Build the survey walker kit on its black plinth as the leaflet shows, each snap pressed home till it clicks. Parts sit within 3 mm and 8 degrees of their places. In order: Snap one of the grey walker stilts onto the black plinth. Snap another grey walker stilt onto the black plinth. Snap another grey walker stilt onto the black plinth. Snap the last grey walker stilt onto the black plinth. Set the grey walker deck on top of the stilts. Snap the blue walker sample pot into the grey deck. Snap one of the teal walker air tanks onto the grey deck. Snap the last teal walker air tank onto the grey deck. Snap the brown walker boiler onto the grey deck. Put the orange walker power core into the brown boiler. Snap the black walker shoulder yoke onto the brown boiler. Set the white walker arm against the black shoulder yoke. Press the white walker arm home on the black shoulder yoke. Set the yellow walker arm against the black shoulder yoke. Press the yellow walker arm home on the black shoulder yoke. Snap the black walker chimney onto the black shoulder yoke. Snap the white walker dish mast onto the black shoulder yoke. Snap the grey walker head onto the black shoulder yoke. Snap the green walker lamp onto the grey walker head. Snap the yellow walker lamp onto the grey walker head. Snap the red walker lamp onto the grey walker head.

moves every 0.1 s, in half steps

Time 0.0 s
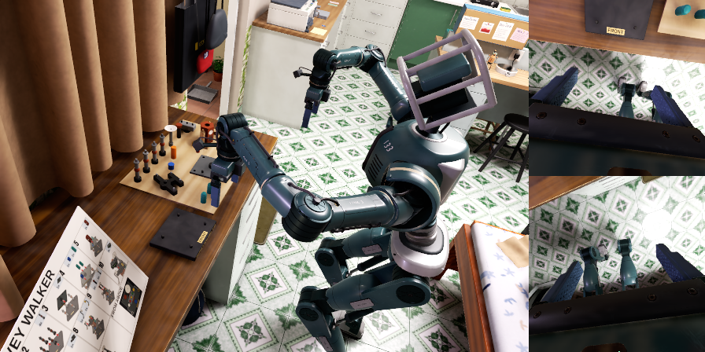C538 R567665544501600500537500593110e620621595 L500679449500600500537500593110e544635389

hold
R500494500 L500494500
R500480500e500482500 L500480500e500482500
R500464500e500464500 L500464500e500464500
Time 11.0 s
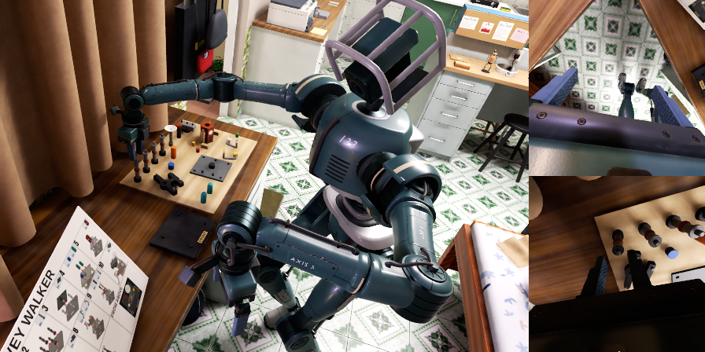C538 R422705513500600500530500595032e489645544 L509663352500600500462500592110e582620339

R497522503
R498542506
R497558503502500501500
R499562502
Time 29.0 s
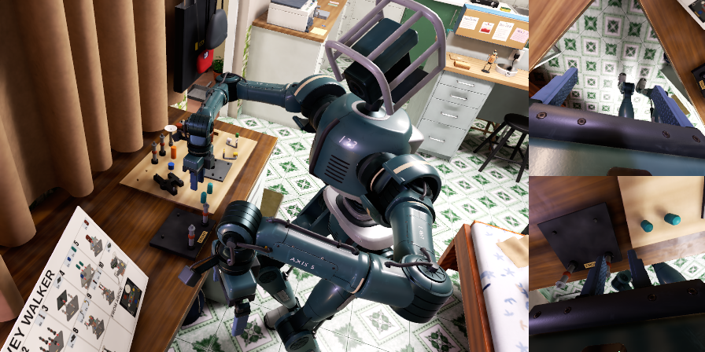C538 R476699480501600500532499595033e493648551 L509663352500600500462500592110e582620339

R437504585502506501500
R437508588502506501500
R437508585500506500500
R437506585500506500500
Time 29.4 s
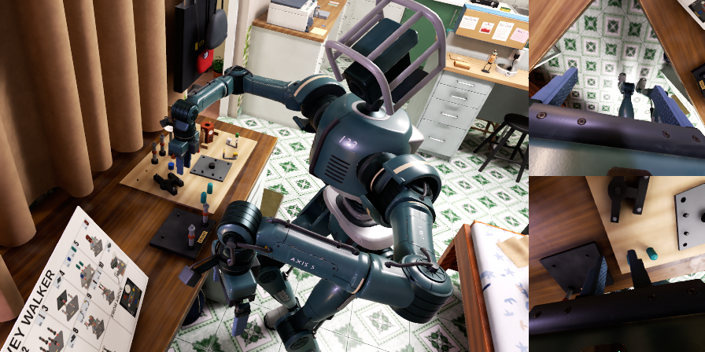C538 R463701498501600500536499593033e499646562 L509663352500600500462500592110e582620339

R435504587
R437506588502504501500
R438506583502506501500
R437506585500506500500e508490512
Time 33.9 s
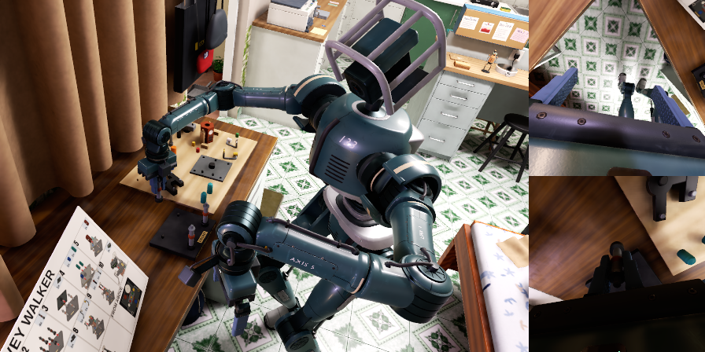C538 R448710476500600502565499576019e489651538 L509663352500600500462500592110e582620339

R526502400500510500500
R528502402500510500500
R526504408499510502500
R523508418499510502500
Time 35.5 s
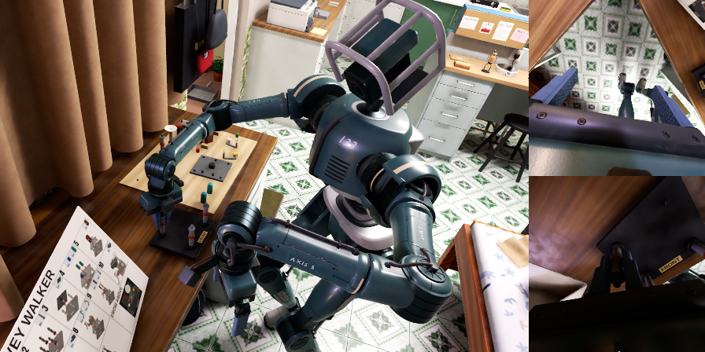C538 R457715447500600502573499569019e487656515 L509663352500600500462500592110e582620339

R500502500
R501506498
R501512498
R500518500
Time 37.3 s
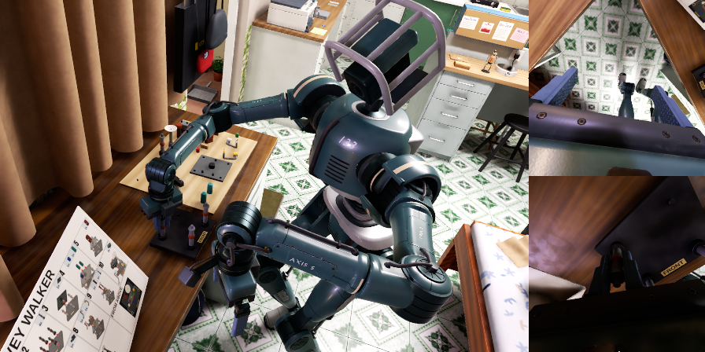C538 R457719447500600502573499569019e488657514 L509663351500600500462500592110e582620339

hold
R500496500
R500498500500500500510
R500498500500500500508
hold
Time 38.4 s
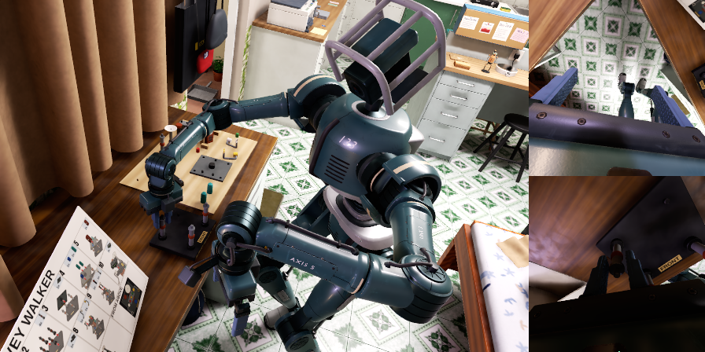C538 R457711447500600501573499569027e487653516 L509663352500600500462500592110e582620339

R496410517500498500506e489456520
R490434551500494500500e492464548
R482472586501492498500
R479496606501490498500
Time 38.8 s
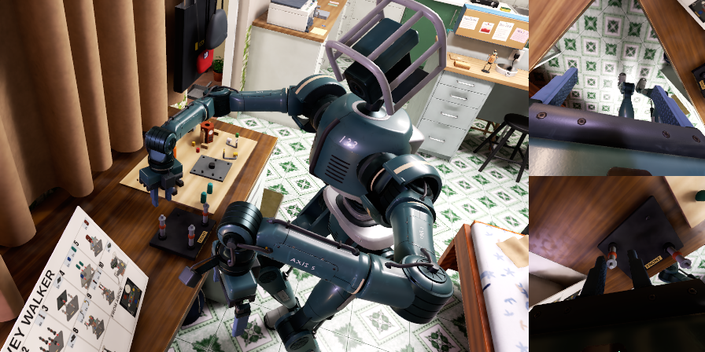C538 R455699458499600502570499571033e486648525 L509663351500600500462500592110e582620339

R477502608500490500500
R479504606500490500500
R479506606500490500500
R477508608501490498500e527488578
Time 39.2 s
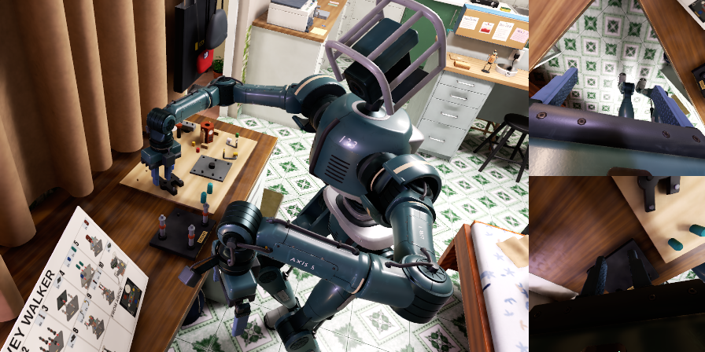C538 R450700481499600501564500577033e490648544 L509663351500600500462500592110e582620339

R477506608501490498500
R477504608500490500500
R479504606500490500500
R477504608500490500500
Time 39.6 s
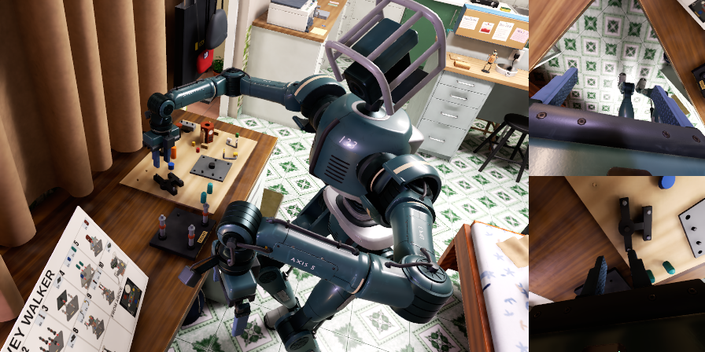C538 R445701505500600501558499581033e496646559 L509663352500600500462500592110e582620339

R479506606500490500500
R477506608500490500500
R479506606501490498500
R477504608501490498500
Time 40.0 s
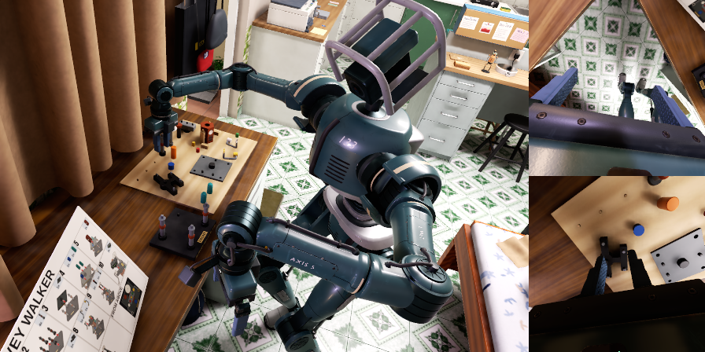C538 R440702528501600500552499585033e503644568 L509663352500600500462500592110e582620339

R479504606500490500500e518486525
R480506602500492500500
R481508593502492501500
R485512573502492501500
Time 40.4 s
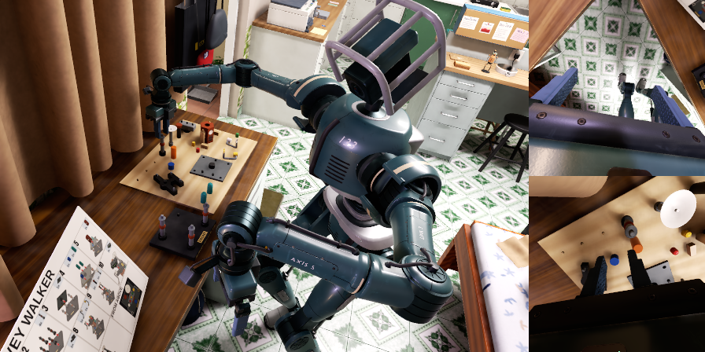C538 R436703549501600500546499589033e507642572 L509663352500600500462500592110e582620339

R489510552
R494506526500498500500
R498502509
hold
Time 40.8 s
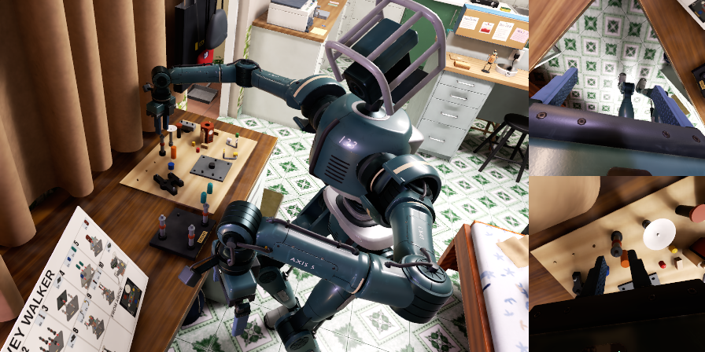C538 R435705557501600500544499590033e507643573 L509663352500600500462500592110e582620339

hold
R500524500
R498548499502500501500
R500562497
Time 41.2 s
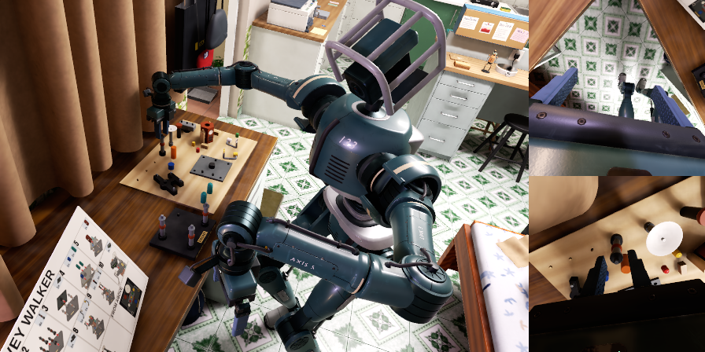C538 R434711556500600501544499590033e507644572 L509663352500600500462500592110e582620339

R500558500
R500550500
R500536500
R500520500
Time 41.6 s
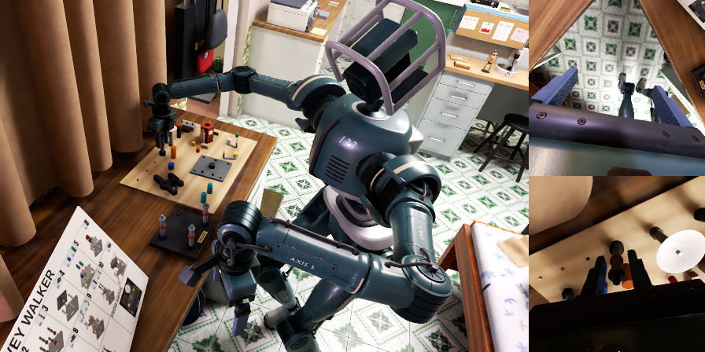C538 R435721557500600501544499590033e506648570 L509663352500600500462500592110e582620339

hold
hold
R500498500500500500468
hold
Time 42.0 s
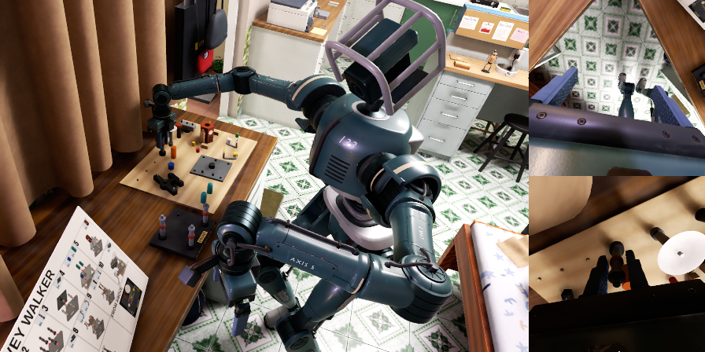C538 R435721557500600501544499590023e506648570 L509663352500600500462500592110e582620339

hold
hold
hold
hold
R501474498
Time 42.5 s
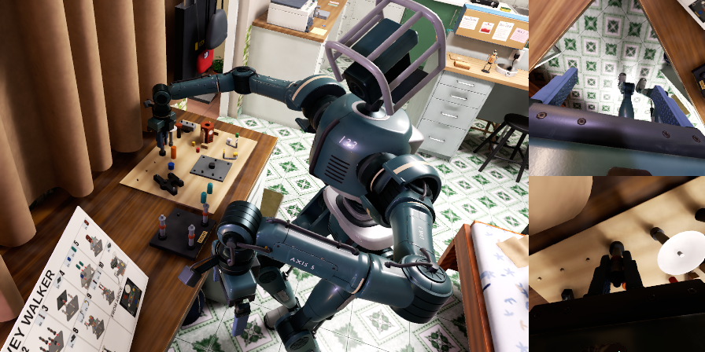C538 R435721557500600501544499590019e506648570 L509663352500600500462500592110e582620339

R502446494500498500500
R508424478500490500500
R515420459500482500500
R523446434500474500500e501476506
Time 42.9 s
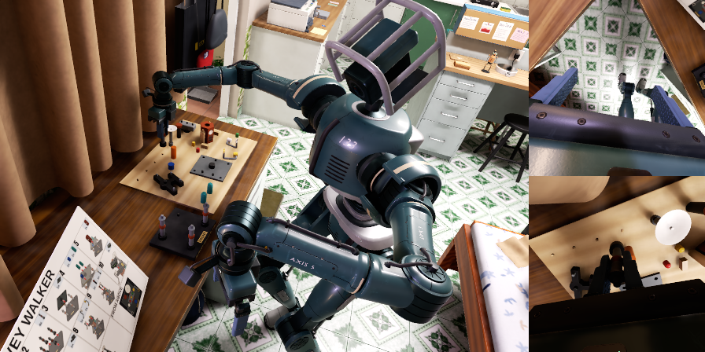C538 R437705550499600501535499594019e508644573 L509663352500600500462500592110e582620339

R530478419501466498500e498490499
R532500410501462498500e492502491
R532508410500462497500
R532510410498464499500
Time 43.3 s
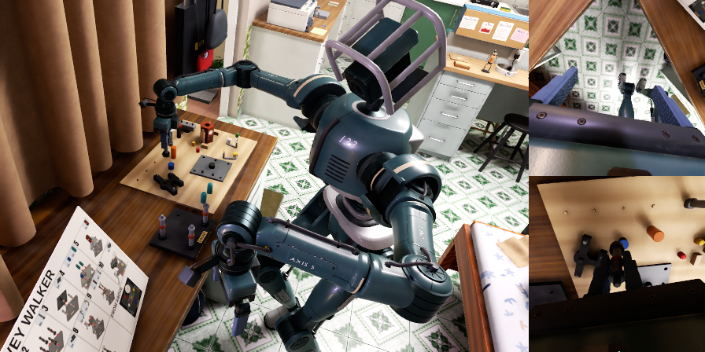C538 R444705528500600501505499600019e505644571 L509663352500600500462500592110e582620339

R533510408500464500500
R532510410500462500500
R532510410498462499500
R532510410498462499500
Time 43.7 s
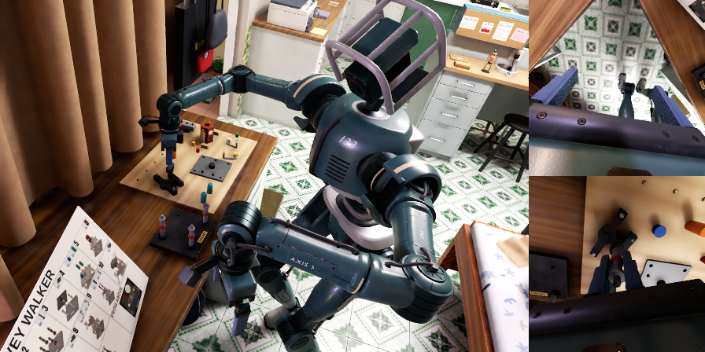C538 R451708509500600501476499597019e501647564 L509663352500600500462500592110e582620339

R532508410500464500500e471510459
R532508410500464500500e471506456
R532508410500462500500
R532510410500462500500
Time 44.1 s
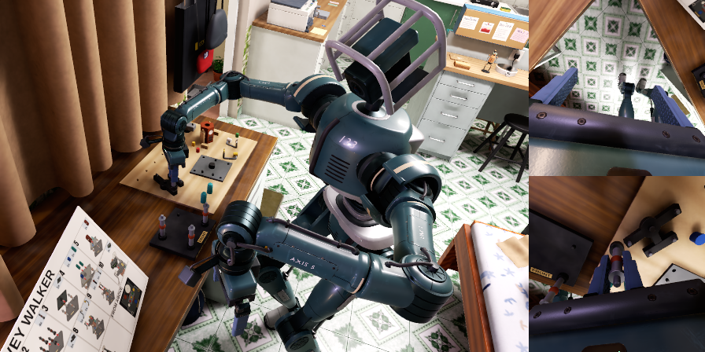C538 R457709491500600502453498588019e496648557 L509663352500600500462500592110e582620339

R530510411500464500500
R529510416500466500500
R527512425498468499500
R518522445498478499500
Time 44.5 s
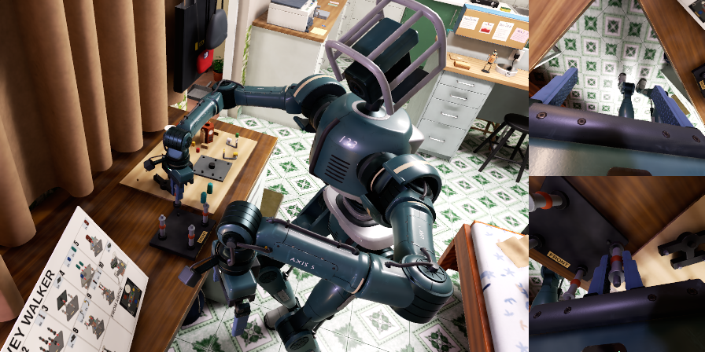C538 R463712474500600501433499574019e491652544 L509663351500600500462500592110e582620339

R509530469500488500500
R504522488
hold
hold
hold
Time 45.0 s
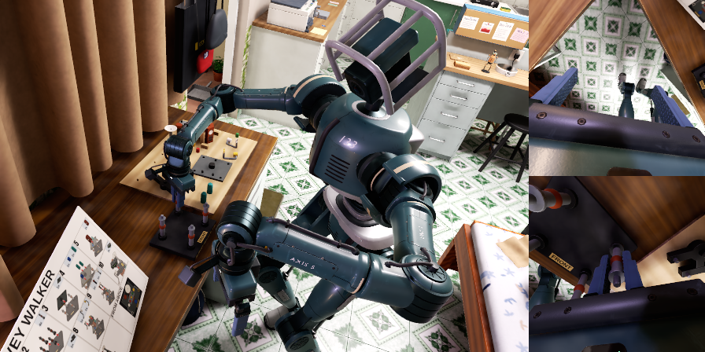C538 R464715472500600502431499572019e490654541 L509663352500600500462500592110e582620339

hold
hold
hold
R498498499
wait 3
R502502501500498500500
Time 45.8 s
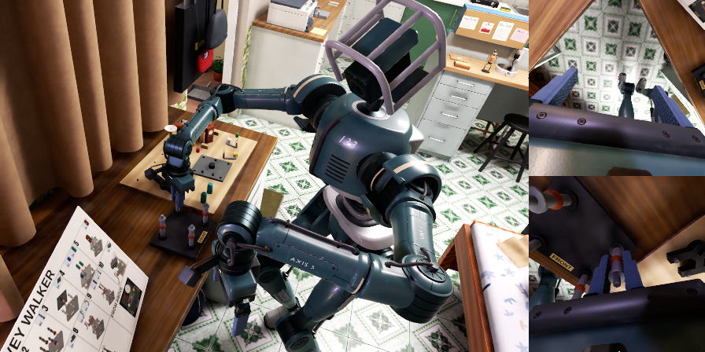C538 R464715472500600502431499572019e490654541 L509663352500600500462500592110e582620339

R503502503497498500500
R502506501
R500508500
R500516500e498498496
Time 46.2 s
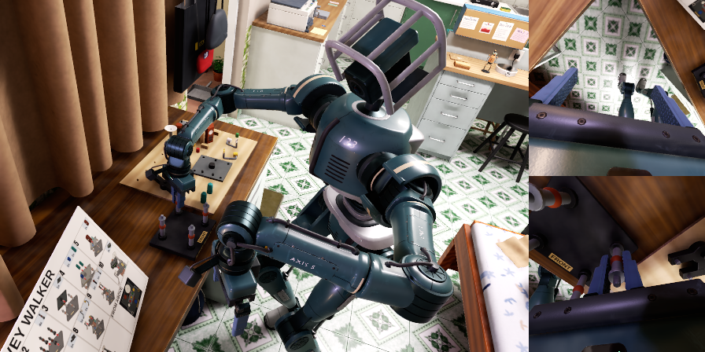C538 R464717472500600500430500572019e491654542 L509663352500600500462500592110e582620339

R501520498
R500516500
hold
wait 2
R500514500
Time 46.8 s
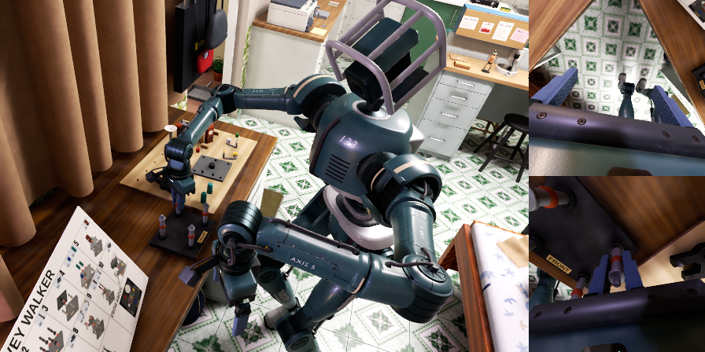C538 R464718472500600500430499572019e491654541 L509663352500600500462500592110e582620339

R500520500
R500524500
R500526500
R500518500
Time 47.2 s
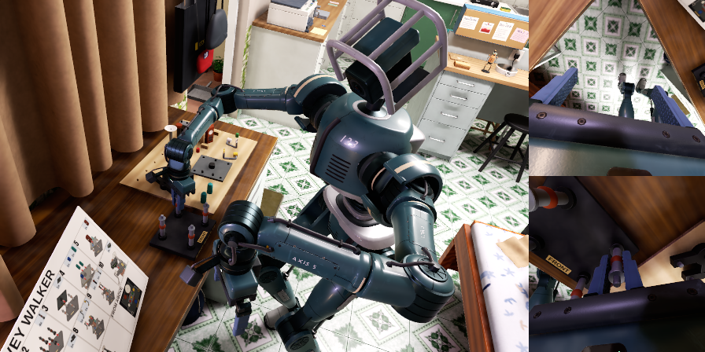C538 R464719472499600500430499572019e491654541 L509663352499600500462500593110e582620339

R502510501
R502502501
R500496500
R500494500
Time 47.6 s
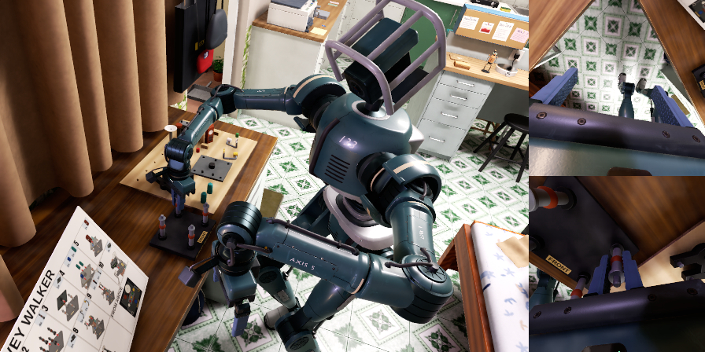C538 R464719472499600500430499572019e491655541 L509663351500600500462500592110e582620339

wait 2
R500496500
R500500500501500498510
R500500500501500498508
hold
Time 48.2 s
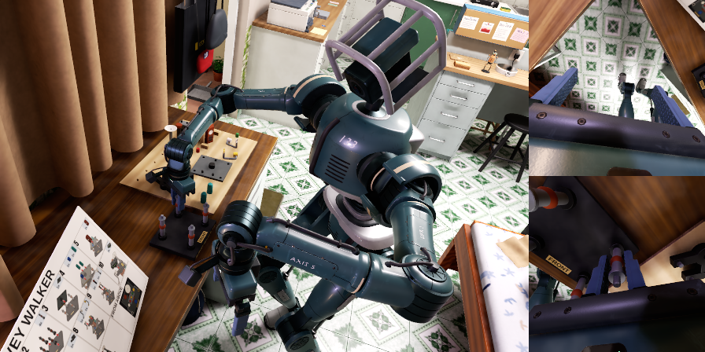C538 R464719472500600500430499572027e491654541 L509663352500600500462500592110e582620339

hold
hold
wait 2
R502474501
R502444501
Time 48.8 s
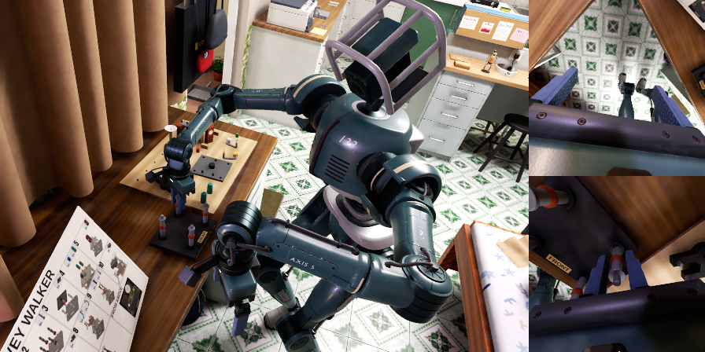C538 R464717472500600501430500572027e491654541 L509663352500600500462500592110e582620339

R502418504
R505414517500498500510
R514446553500492500500
R525492587500486500500
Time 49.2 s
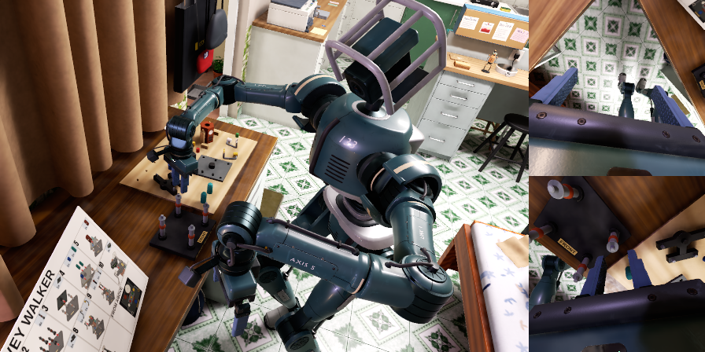C538 R466701477500600500428499570037e491648547 L509663351500600500462500592110e582620339

R531522602500486500500
R529534601501486498500e551488587
R529538601501484498500
R528536599500486500500
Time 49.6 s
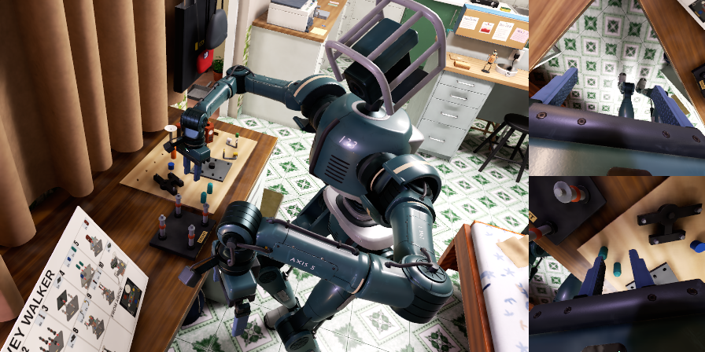C538 R472707499500600500421500561037e502646567 L509663351500600500462500592110e582620339

R529536601500486500500
R529536601501486498500
R528536599503486500500
R528538599500486500500
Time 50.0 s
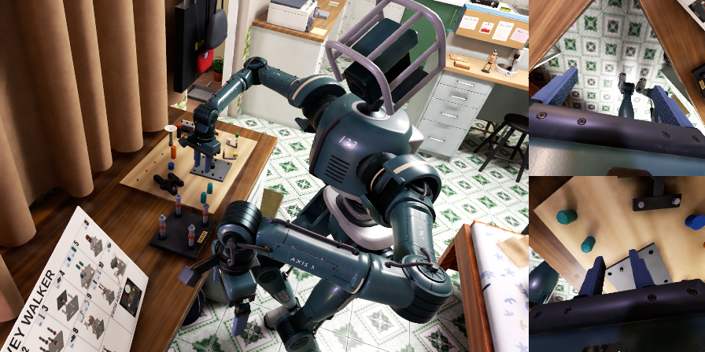C538 R479716523500600501414500552037e521640584 L509663351500600500462500592110e582620339

R527536597500486500500
R525532590501486498500
R520524570501490498500
R512518548500494500500
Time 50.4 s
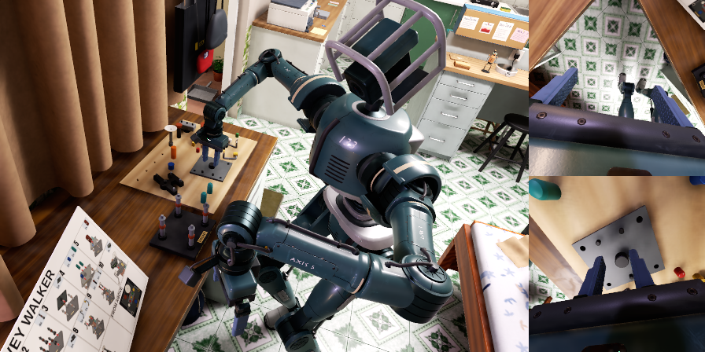C538 R484722539501600501410500544037e530635589 L509663352500600500462500592110e582620339

R507510526
hold
hold
hold
hold
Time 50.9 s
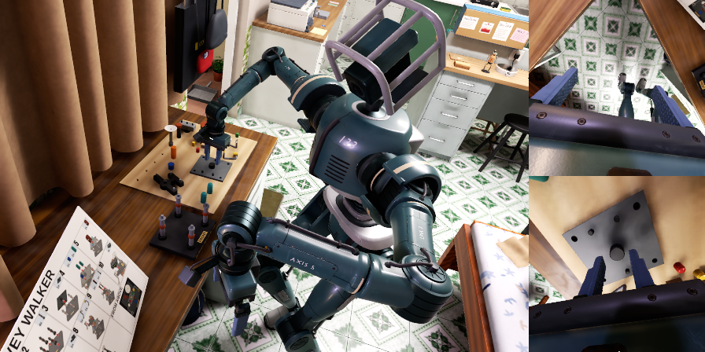C538 R485723543500600500410500543037e532634590 L509663351500600500462500592110e582620339

R498516499
R498530499
R498532499
R500524500
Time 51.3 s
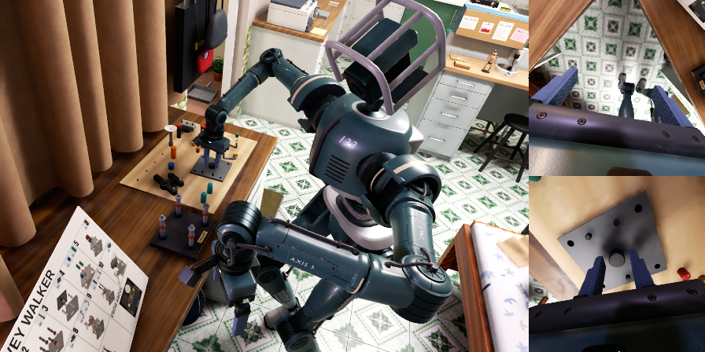C538 R484728542500600500410500543037e530636589 L509663352500600500462500592110e582620339

hold
R500504500500498500500
hold
R500500500500500500464
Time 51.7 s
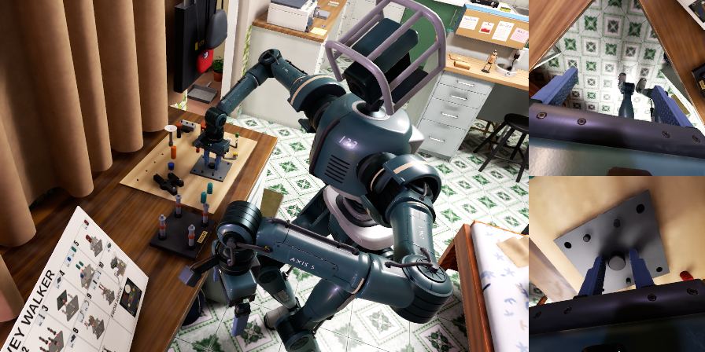C538 R485729543501600501409500542037e529636589 L509663352500600500462500592110e582620339

hold
hold
hold
hold
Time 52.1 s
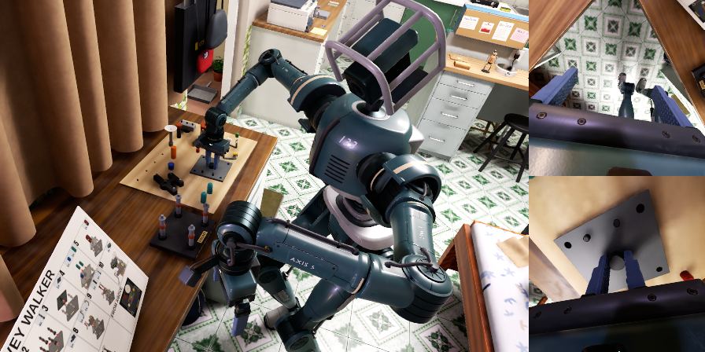C538 R485729543501600501410500543023e529636589 L509663352500600500462500592110e582620339

hold
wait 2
R498474499
R500444497
R500422484500508500500
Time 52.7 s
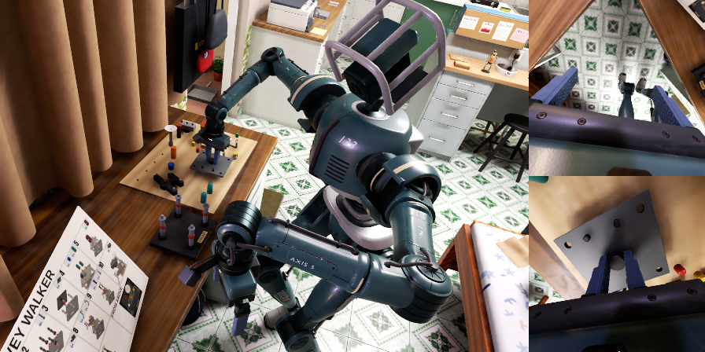C538 R485719541500600500411500545023e532634590 L509663352500600500462500592110e582620339

R496414466500518500500
R491430438500534500500
R488454410500548500500
R485466398500554500500
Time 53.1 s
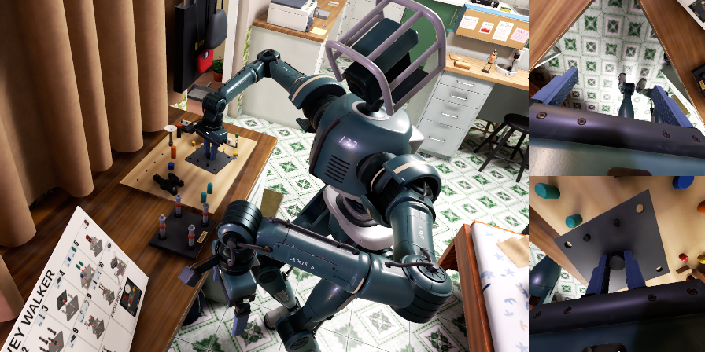C538 R482708527500600501426500567023e526636588 L509663352500600500462500592110e582620339

R486468396500554500500e421532449
R486466396500556500500e422524444
R485468398499556502500e423518436
R486470396497556500500e427518428
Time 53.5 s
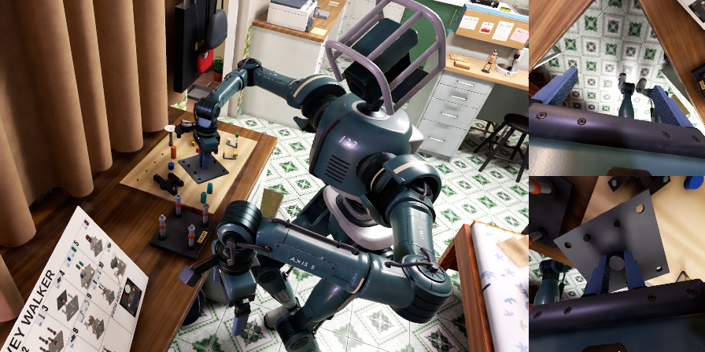C538 R479701504500600501459499591023e509642575 L509663352500600500462500592110e582620339

R486472396498556499500
R484480392500558500500
R484492392499558502500
R485498391499558502500
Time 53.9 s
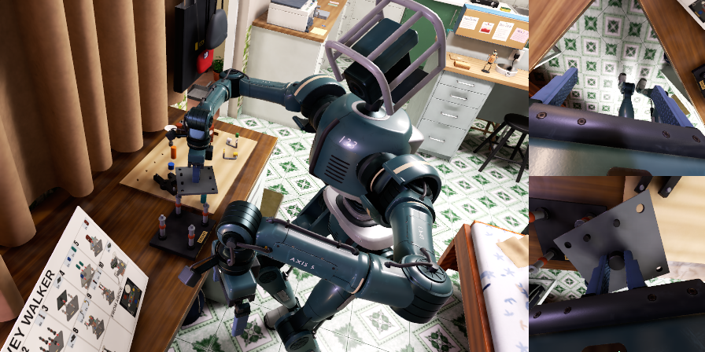C538 R476698481500600501501499600023e495646556 L509663352500600500462500592110e582620339

R485500391497558500500
R486504396500556500500
R487508407500550500500
R490514430499538502500
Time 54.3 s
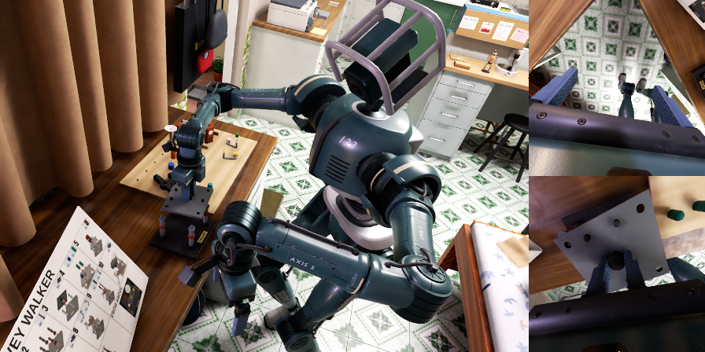C538 R473699460500600502538498592023e488650534 L509663351500600500462500592110e582620339

R494518454499526502500
R496514479
R498504493500504500500
hold
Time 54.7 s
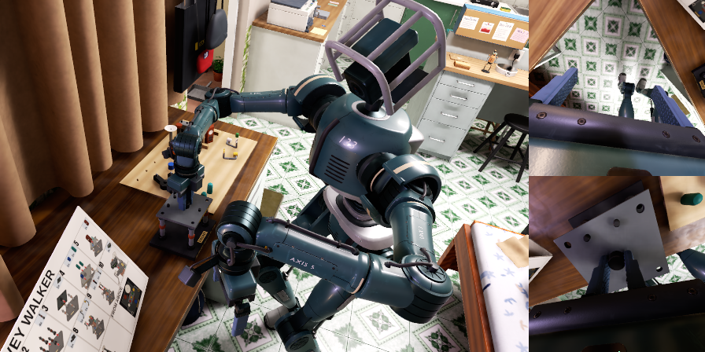C538 R472701455500600502546498589023e487652528 L509663352500600500462500592110e582620339

hold
R497502503498500499500
R496502505498502499500
hold
